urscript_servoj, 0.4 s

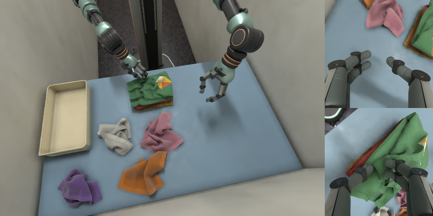R joints -20 21 113 35 -68 -36, 396 -246 81, 35 31 -88, 66 58 47, 22, tips 0 -20 146, 12 19 146, -12 19 146. L joints 56 -18 31 12 -74 21, 678 -53 207, 14 -42 -90, -98 -17 -8, 29, tips 0 23 145, 12 -22 147, -12 -22 147. Torso joints 810. Base. Camera 874 -347 760, -36 17 -92, 43 90 0
servoj([-0.3489, 0.3600, 1.9726, 0.6154, -1.1922, -0.6332]) # right
rq_move(211) # right
set_thumb([0.000, -0.020, 0.146]) # right
set_index([0.012, 0.019, 0.146]) # right
set_middle([-0.012, 0.019, 0.146]) # right
servoj([0.9837, -0.3223, 0.5384, 0.2114, -1.2905, 0.3721]) # left
rq_move(197) # left
set_thumb([0.000, 0.023, 0.145]) # left
set_index([0.012, -0.022, 0.147]) # left
set_middle([-0.012, -0.022, 0.147]) # left
set_torso([0.810])
set_base([0.000, 0.000, 0.0000])

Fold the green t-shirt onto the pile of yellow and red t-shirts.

servoj([-0.3368, 0.3390, 1.9550, 0.6012, -1.1937, -0.6476]) # right
rq_move(210) # right
rq_move(198) # left
set_index([0.012, -0.023, 0.147]) # left
set_middle([-0.012, -0.023, 0.147]) # left
set_base([0.000, 0.000, -0.0004])
